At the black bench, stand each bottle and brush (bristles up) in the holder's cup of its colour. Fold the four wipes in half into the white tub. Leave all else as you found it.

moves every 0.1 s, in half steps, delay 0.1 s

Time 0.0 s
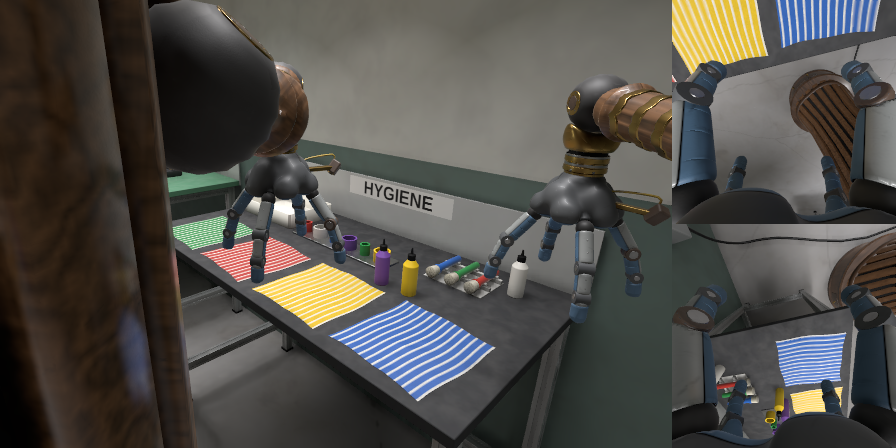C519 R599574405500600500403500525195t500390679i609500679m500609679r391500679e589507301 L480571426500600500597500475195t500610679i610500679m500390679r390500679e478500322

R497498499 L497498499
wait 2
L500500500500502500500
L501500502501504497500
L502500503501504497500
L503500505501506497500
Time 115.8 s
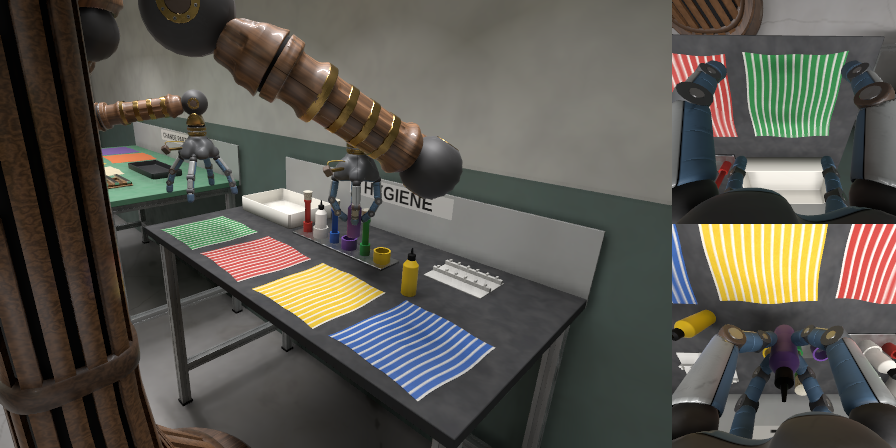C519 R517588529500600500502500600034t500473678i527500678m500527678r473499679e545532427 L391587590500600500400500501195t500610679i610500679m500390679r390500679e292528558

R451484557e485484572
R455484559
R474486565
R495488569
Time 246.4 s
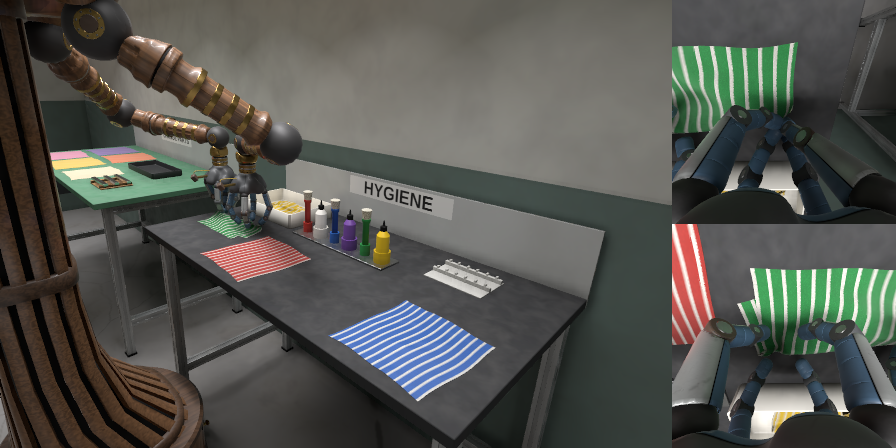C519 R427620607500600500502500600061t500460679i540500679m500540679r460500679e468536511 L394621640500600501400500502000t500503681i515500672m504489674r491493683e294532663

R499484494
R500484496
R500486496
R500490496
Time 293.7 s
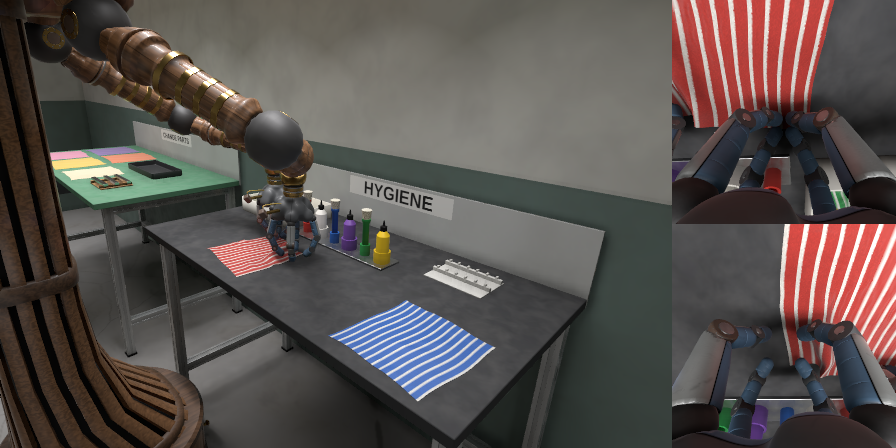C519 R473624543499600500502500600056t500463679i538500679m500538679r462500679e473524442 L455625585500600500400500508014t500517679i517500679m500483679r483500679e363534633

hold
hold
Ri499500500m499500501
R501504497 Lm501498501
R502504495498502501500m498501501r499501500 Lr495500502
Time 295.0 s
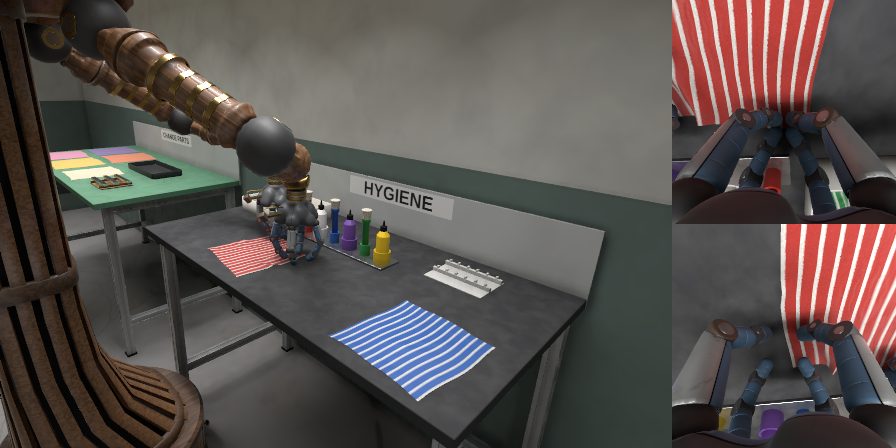C519 R476625539499600501516499599058t500463679i538500679m504540679r462500679e470527438 L455625585500600500400500508015t500517679i517500679m500483679r482500679e364534633

R507504484497512499500m492497500
R505504488497510499500m493498500r500499500 Lr497500502
R504504491 Lm501499501
R502504495497504499500i500499500
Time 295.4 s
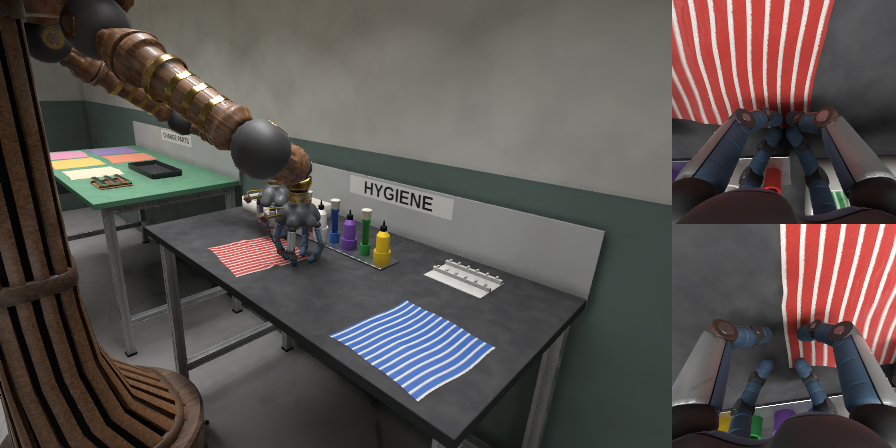C519 R478625537500600502524498597055t500463678i538500679m499537679r462501679e469527436 L455625585500600500400500508015t500517679i517500679m500483679r483500679e364534633

Rt500499501
R500504496m496499500
Lm500499501
R500500496t500495500i503499500m496503500r497500500 L496498500t500505500i506500501m500493501r491500502
R500494496t500494500m497503500 L496490500t500511500i511500500m500486500r483500501
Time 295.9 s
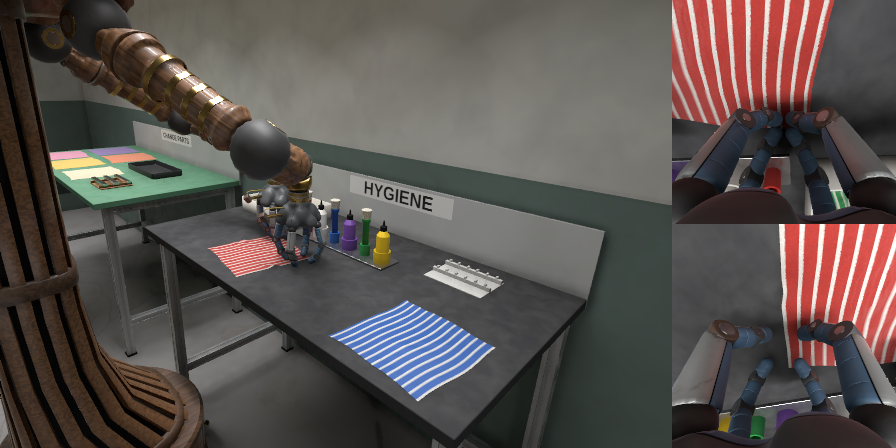C519 R478625537500600502525499597055t500463679i538500679m498537679r462500679e468528435 L455625585500600500400500508015t500517679i517500679m500483679r483500679e364534633

R495482496t500496500i503499500m497504500 L495478498t500515500i516500500m500478499r477501500
R491470496t500499500m501502500 L491466496t500517500i518500500m500481499r481500499
R483470494497498499500t500501500m504501500 L482466492t500513500i515500500m500488500r490500499
R472478490498496501500i500501500 L471474489500502500500
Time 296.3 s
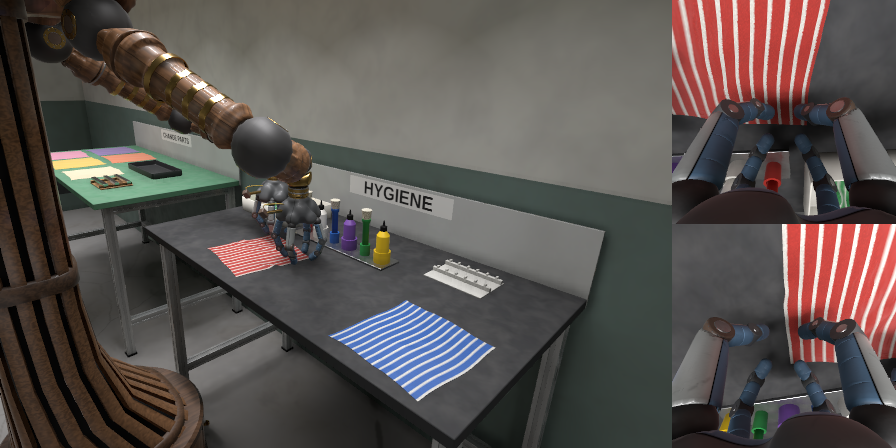C519 R477621536500600501525499597063t500458679i541499679m496541679r459500679e469526434 L454620585500600500400500508055t500536679i535500679m500462678r460500679e363533634

R466488489500496500500t500501500 L465484487500504500500e489498513
R465494487500496500500m501500500e498494492 L462492485500504500500r501500500e488500511
R465498487500496500500 L461494483500504500500
R466498489500496500500 L462496485
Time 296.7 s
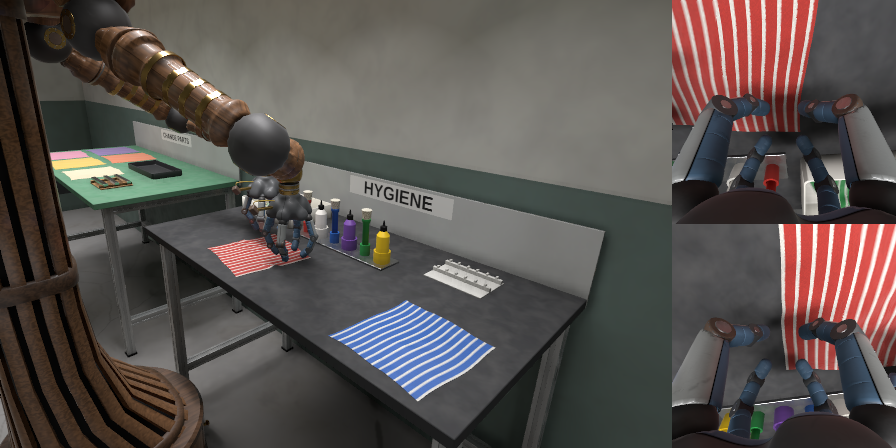C519 R471619534500600500522500597062t500459679i541500679m500541679r459500679e468525432 L447617582501600500401501510062t500541679i541500678m500459679r459500679e359533638

R464498488500494500500 L462496485500502500500
R464496488500494500500 L462496485501504502500
R465500490498496501500 L462494485499504503500
R467506491498496501500 L461494483498504501500
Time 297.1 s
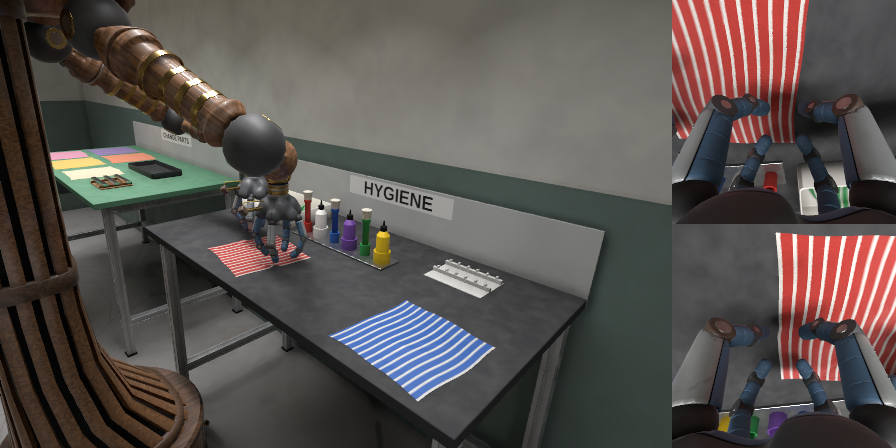C519 R463618531500600501518499598062t500459679i541500679m500541679r459500679e467524429 L438616578500600501401500513062t500541679i541500678m500459679r460500679e355535640

R476514493 L463496486e487502510
R485522494500498500500 L467496486500502500500
R495522498 L474496490
R497518499 L476498490501502502500
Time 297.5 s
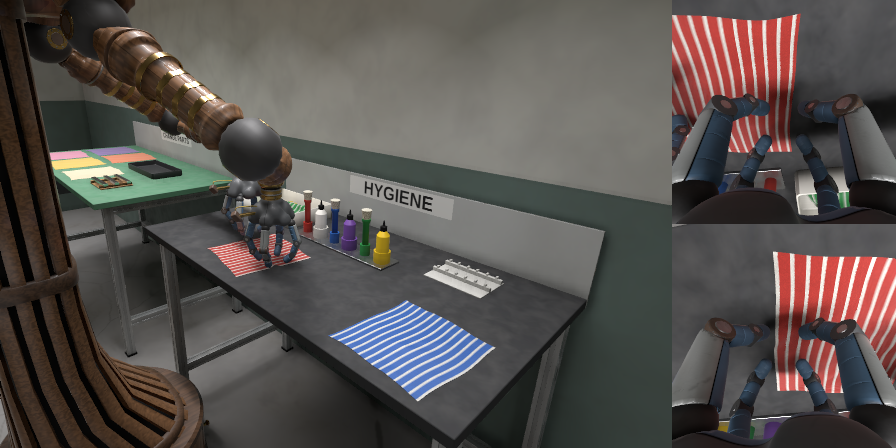C519 R459622529500600500516500599062t500459679i541500679m500541679r459500679e465526428 L431615575501600500401501515062t500541679i541500678m500459679r460500679e351536642

R497514499 L480498493
R496510500 L485496494500502500500
R497506502 L489498497
hold
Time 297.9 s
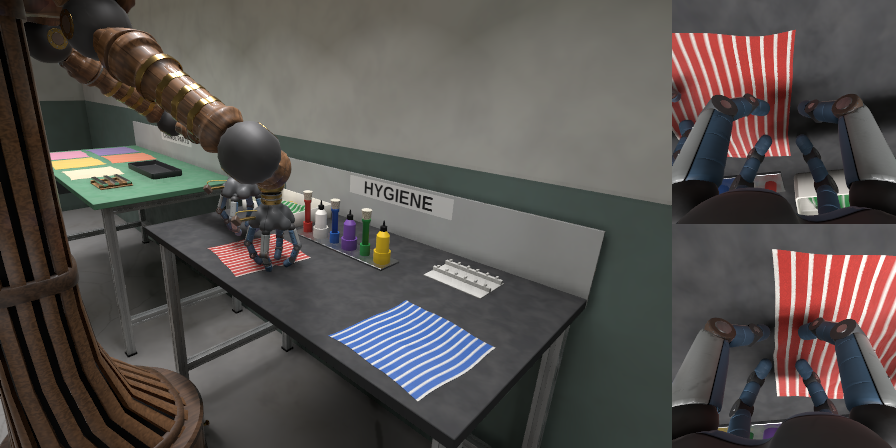C519 R459625529500600500516500599061t500459679i541500679m499540679r459500679e465528429 L428615574501600500401500516062t500541679i541500678m500459679r460500679e350537642

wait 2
Rm502501500 L498498501
Rt500503500i498501500m501498500r502501500
Rt500505500i496500500m501496500r504500500
hold
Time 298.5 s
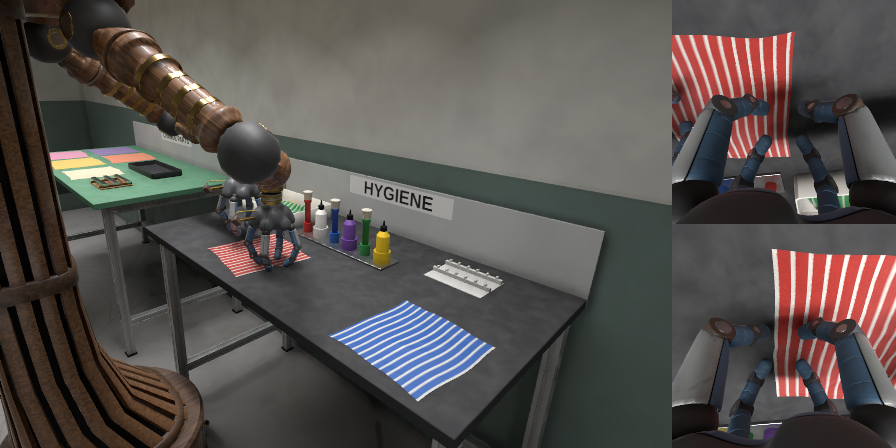C519 R459625529500600500516500599061t500459679i541500679m499540678r459500679e465528429 L427615574500600500401500516062t500541679i541500678m500459679r460500679e349537643

Rt500505500i495501500m501496500r505500500
Rt500505500i500501500m501495500r504500500
Rt500505500r505500500
Rt500505500m502500500r505500500
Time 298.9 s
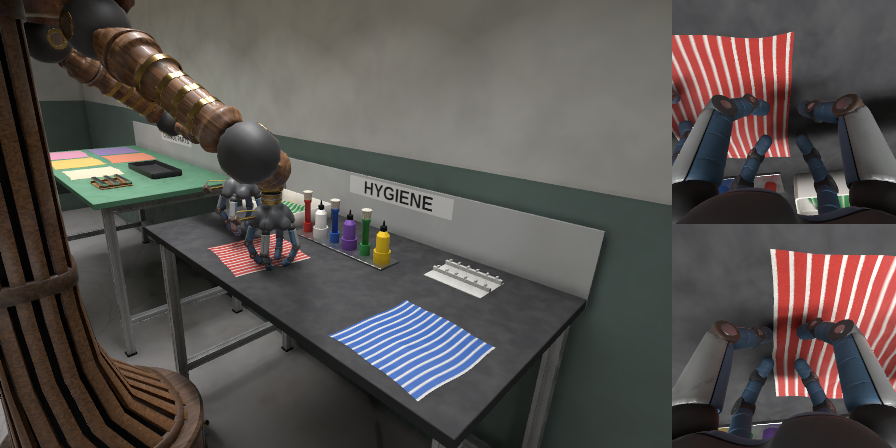C519 R459625530499600501516499599054t500465679i540499679m498538679r464500679e465528429 L427615574500600500401500516062t500541679i541500678m500459679r460500679e349537643

Rt500505500m501500500r505500500
Rt500506500r505500500
Rt500506500r505500500
Rt500507499r505500500
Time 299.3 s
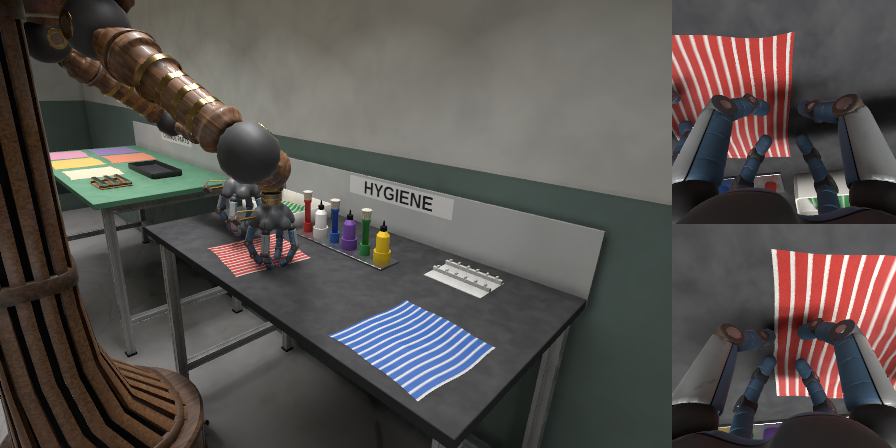C519 R459625529500600500516500599050t500470680i540500679m499539679r470500679e465528429 L427615574500600500401500516062t500541679i541500678m500459679r460500679e350537643

Rt500508499r505500500
Rt500507499r505500500
Rt500506500r501501500
Rt500505500
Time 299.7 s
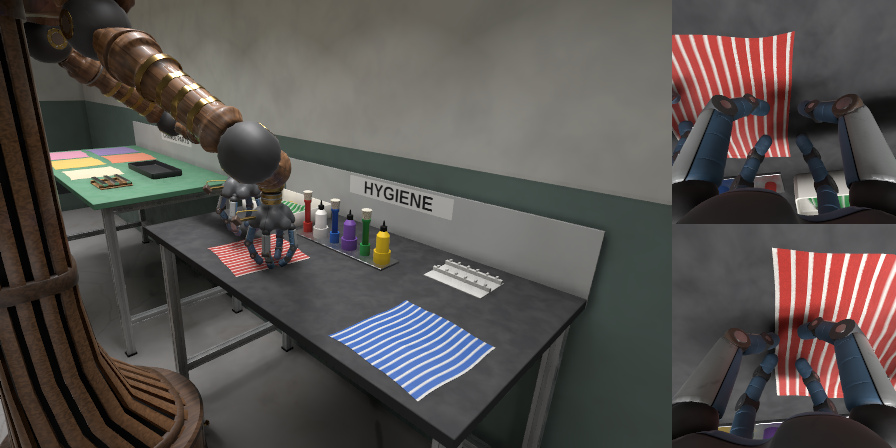C519 R459625529500600500516500599041t500478679i541499679m500539679r475499679e465528429 L427615574500600500401500516062t500541679i541500678m500459679r460500679e350537643

Rt500505500
Rt500506500i500501500
Rt500506500
Rt500507499m500501500
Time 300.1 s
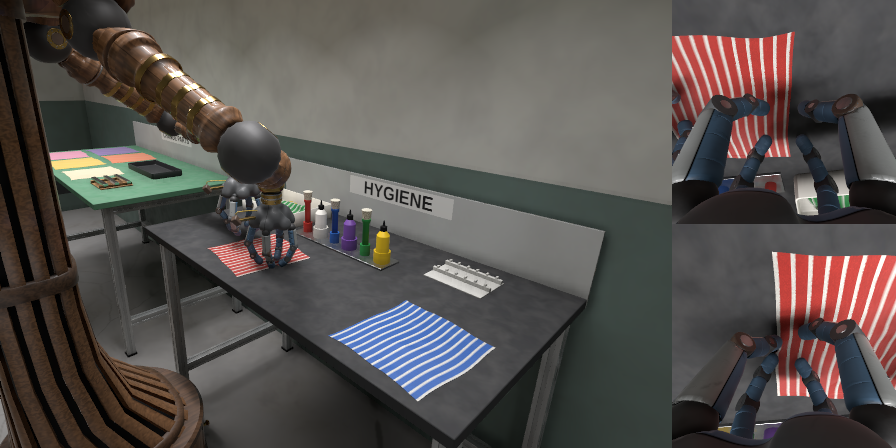C519 R459625529500600500516500599035t500484680i541500679m500538679r475500679e465528429 L427615574500600500401500516062t500541679i541500678m500459679r460500679e350537643

Rt500507499
Rt500508499
Rt500509498
Rt500511499
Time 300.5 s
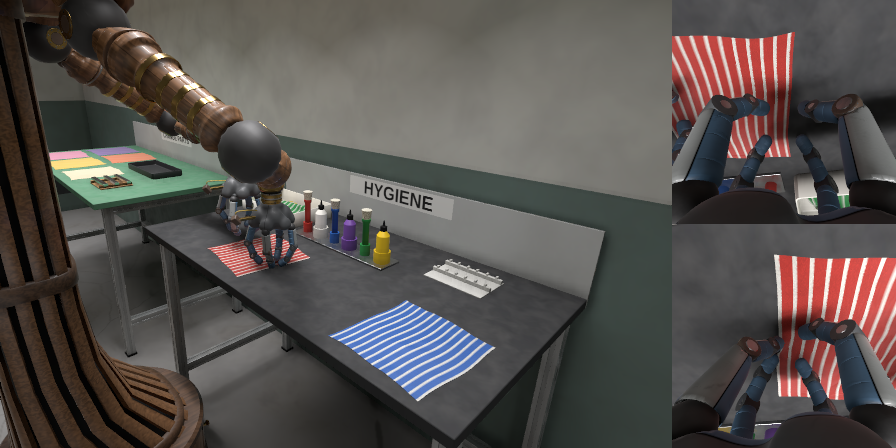C519 R459625528500600499516501599032t500487681i541500679m500539679r475500679e465527429 L427615573500600500401500516062t500541679i541500678m500459679r460500679e350537643

Rt500511497i493500497m500492497r508500496
Rt500520487i475500490m500474489r525500487
Rt500528477i461500480m500461479r538500475
Rt500523479i464500479m500465478r535500475
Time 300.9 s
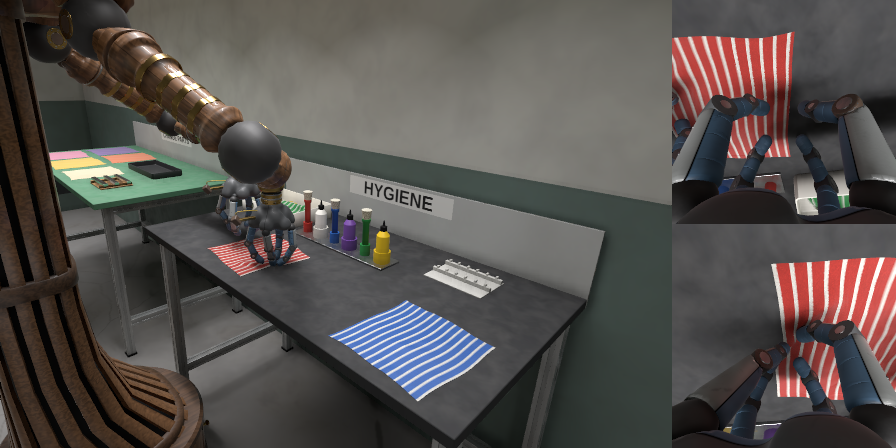C519 R459625529500600499516501599006t500503677i532500675m500529675r484500675e465528429 L427615574500600500401500516062t500541679i541500678m500459679r460500679e349537643

Rt500521485i479499487m500474484
R496498500
Ri479499487
R497498502t500523484i479499486m500473482r533498475
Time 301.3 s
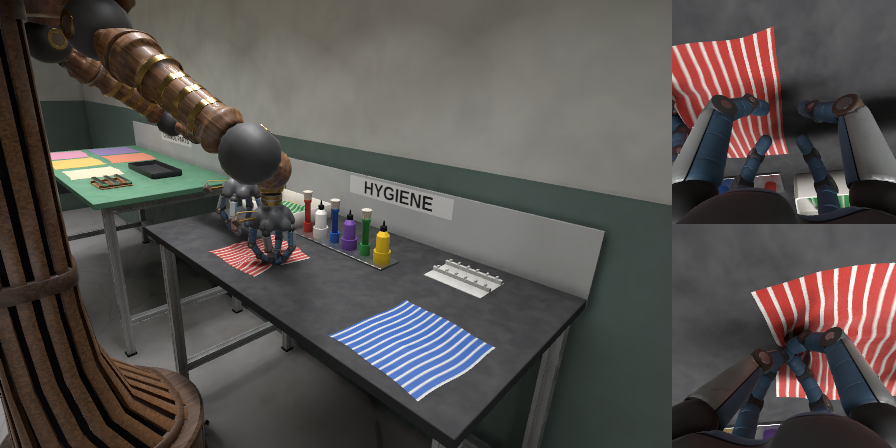C519 R459626530500600500516500599000t500507674i518501670m500520672r487502674e465528429 L427615574500600500401500516062t500541679i541500678m500459679r460500679e349537643

hold
R497500502i479499486m500472482r534497475
Rr534497474
R494500501i479499486m500471481
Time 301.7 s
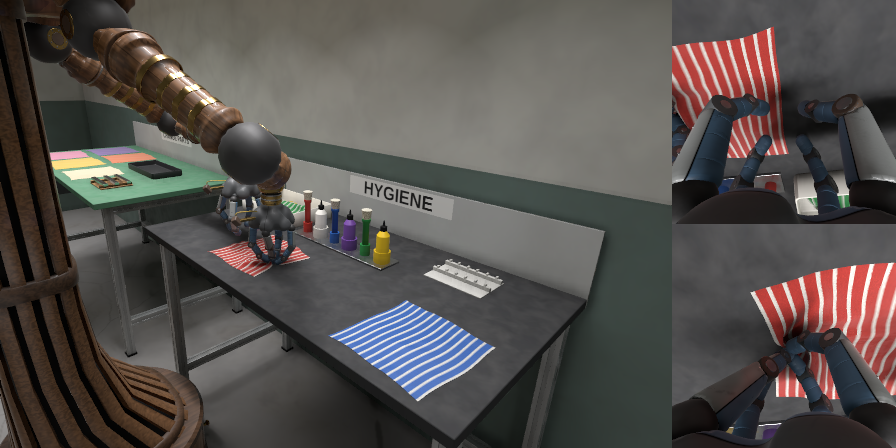C519 R459625530500600500516500599000t500508675i517501670m500521673r487503675e465528429 L427615574500600500401500516062t500541679i541500678m500459679r460500679e349537643

hold
R497500502t500523482
R497500502i479499485m500471480
R495500503
hold
